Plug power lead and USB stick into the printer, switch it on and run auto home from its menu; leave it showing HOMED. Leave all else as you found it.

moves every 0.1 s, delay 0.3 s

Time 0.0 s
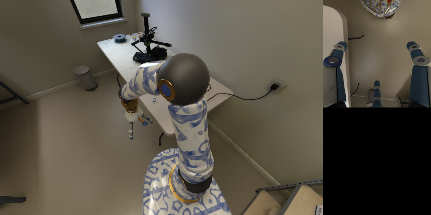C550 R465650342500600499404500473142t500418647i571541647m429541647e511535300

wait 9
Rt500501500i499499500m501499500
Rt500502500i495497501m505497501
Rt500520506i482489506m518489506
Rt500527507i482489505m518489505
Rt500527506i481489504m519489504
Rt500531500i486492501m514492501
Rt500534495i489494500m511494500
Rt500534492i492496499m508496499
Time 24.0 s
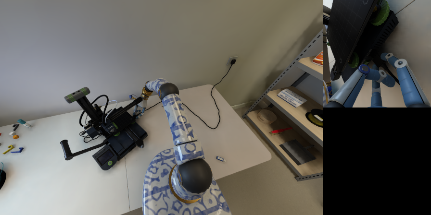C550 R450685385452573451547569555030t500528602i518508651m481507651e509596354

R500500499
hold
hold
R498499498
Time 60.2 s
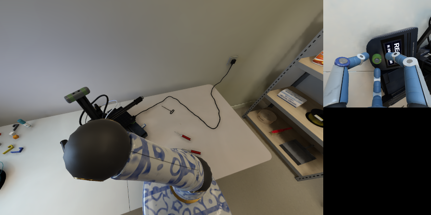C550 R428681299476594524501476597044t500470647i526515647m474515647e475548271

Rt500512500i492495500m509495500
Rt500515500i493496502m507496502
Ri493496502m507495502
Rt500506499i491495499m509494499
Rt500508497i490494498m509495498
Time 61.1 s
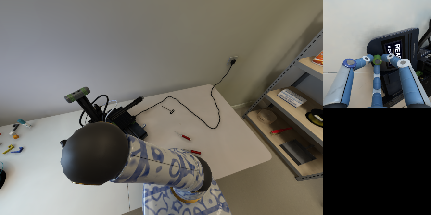C550 R428681299476594524501476597022t500481648i517510648m484509648e475549271

Rt500519491m515492494
Rt500520490m516491492
Rt500521488m516491491
hold
R500500502500501501500
R500500502499504501500
R500500502497508502500e499501498
R499500502496513503500
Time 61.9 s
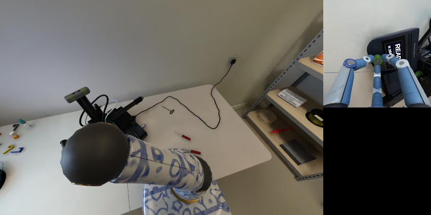C550 R428681299476594524501476597019t500483647i517510650m486509649e475548270

R499500502496517504500
R500500502495518505500
R500500502495518505500
R500500502495517504500
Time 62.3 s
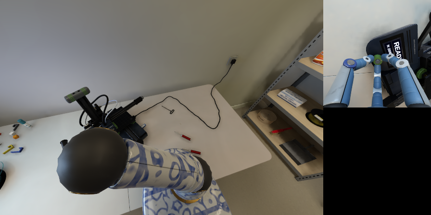C550 R428682299475594523510479597019t500483647i517510650m487509648e474549268

R500500502495517504500
R500500502495518504500
R500500502496518504500
R500500503496515504500
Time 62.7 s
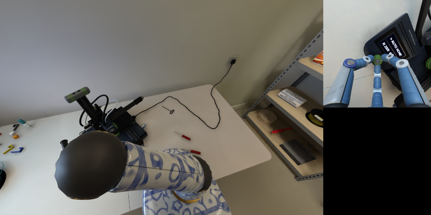C550 R428682299475594523538487591019t500483647i517510650m487509648e474549267

R500500503497511503500
R501500503498506502500
hold
R501500503500501500500
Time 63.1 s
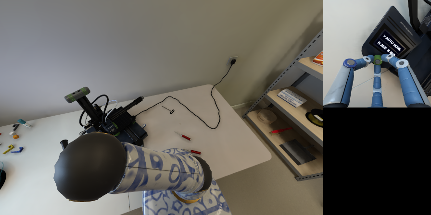C550 R428682299476594524560495580019t500483647i516510650m486509648e474549267

hold
hold
Rt500501500i490494496m503498499
Ri497498499m501499500
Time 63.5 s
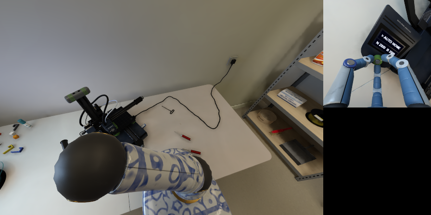C550 R428682299475594524564498577019t500483647i516510650m486509648e474549266

Rt500501500i500501500m500501500
Rt500501499i502502500m500502500
Rt500500499i502502500m499502500
Rt500499499i503502500
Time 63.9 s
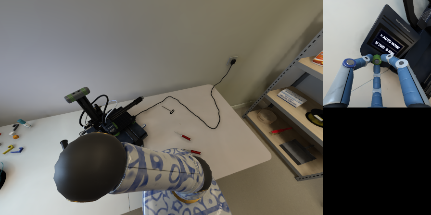C550 R428681299475594524564497577021t500480648i516509650m485508649e474549266

R500500501t500496499i505503499m495503499
Rt500490498i507504498m491505498
Rt500488498i507504498m491505498
Rt500494500i504502499
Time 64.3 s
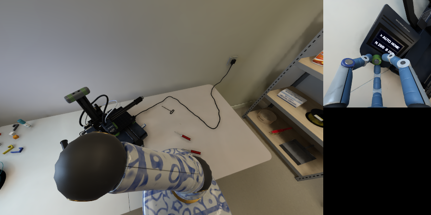C550 R428682299475594524564498577026t500479648i519512650m484510649e474549266

Rt500500501i502500499
Rm499500500
R500499500t500502500i500500499
R501495499
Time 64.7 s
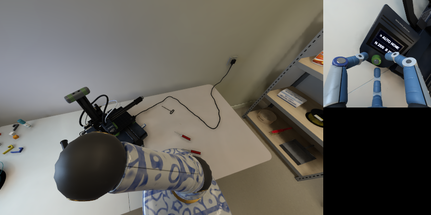C550 R428682299476594524564498576044t500469647i526515647m475515647e474549266

R502490498
R500486497
R497486497
R491489499e506496503
R487493501e500500502
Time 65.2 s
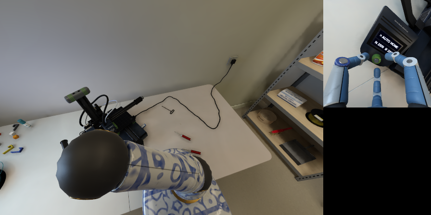C550 R428679299475594524564498576043t500471647i525515646m474515647e476548267

R488498502e496502503
R491501503e494504502
R494504502
R497505502
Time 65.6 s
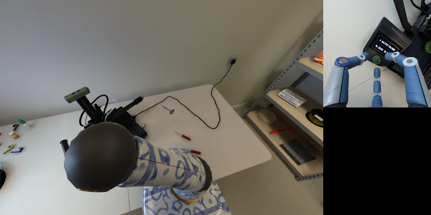C550 R425675298476594524564497576043t500471647i525515646m474515647e479545269

R498505502
R499504501
hold
hold
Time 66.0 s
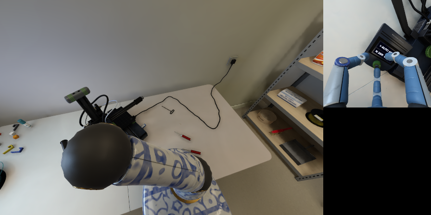C550 R422676299476594524564497576043t500471647i525515646m474515647e476547269

hold
R501497499
R503491498
R506484496499500500500
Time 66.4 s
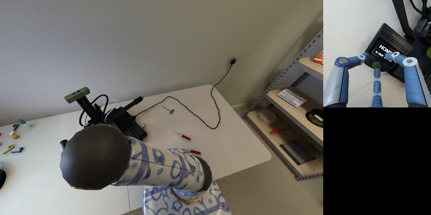C550 R422677299476594524564497576043t500471647i525515646m475515646e475548269

R510477494498500499500
R515471492497500497500
R519468490496500495500
R520469491495500494500
